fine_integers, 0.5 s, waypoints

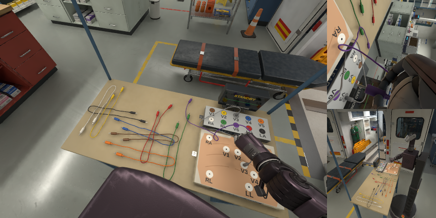R 415 -142 1023, 78 -17 -60, 21 98 0, 2, tips 15 27 91, 16 46 92, 6 38 53, -8 34 48, -18 34 43. Base. Head 31 57. Camera 111 32 1496, 47 28 -84, 51 -86 0
41521,-14182,102288,2271,22079,-1190,230,1462,2720,9055,1572,4636,9197,553,3783,5282,-801,3434,4778,-1791,3404,4332,0,0,0,5332,9964

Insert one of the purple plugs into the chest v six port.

38589,-29528,101085,5585,20483,-3022,0,1657,4411,8136,1866,3076,8065,554,3785,5273,-807,3445,4753,-1791,3504,4232,4,-20,-3,5322,9962
